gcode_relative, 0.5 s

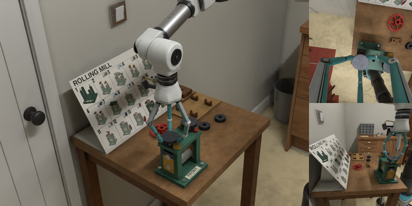R 504 90 178, 0 0 -100, -71 -70 0, 49, tips 0 -31 199, 27 15 199, -27 15 199. Base. Camera 198 1083 972, 28 -79 -54, -95 -30 -6

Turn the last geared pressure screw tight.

G91 G1 X0.2 Y0.4 Z-0.2 A0.1 B-0.3 C-62.5 S34.5
